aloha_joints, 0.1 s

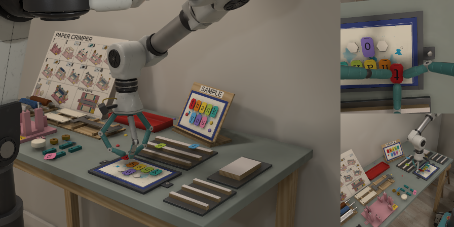R joints 92 21 -123 97 -92 60 -153, 422 -31 4, -3 -4 -100, 66 75 -5, 20, tips 0 -17 167, 15 9 167, -13 8 166. Torso joints 455. Base. Camera -517 -753 510, 81 51 -29, 53 -85 0
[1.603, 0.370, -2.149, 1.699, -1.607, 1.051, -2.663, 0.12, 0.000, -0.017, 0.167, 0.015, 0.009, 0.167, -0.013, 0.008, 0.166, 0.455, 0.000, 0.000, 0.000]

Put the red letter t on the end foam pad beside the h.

[1.600, 0.357, -2.149, 1.704, -1.611, 1.052, -2.717, 0.03, 0.000, -0.014, 0.166, 0.012, 0.006, 0.166, -0.012, 0.007, 0.165, 0.455, 0.000, 0.000, 0.000]
